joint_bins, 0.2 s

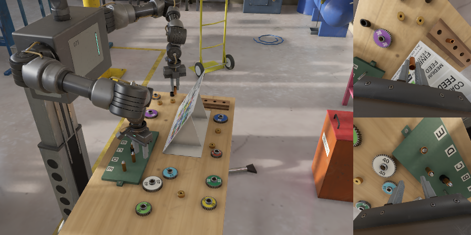R joints 86 10 -119 118 -65 -17 128, 369 -100 99, 0 0 -100, -92 38 0, 43. L joints 93 58 -115 129 -71 -13 96, 374 365 163, 0 0 -100, 88 48 0, 15. Torso joints 924. Base. Camera 844 -1041 988, -26 78 -56, 95 30 -2

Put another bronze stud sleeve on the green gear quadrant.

126 147 124 110 139 133 90 99 127 101 126 144 127 122 170 0 128 128 128 128
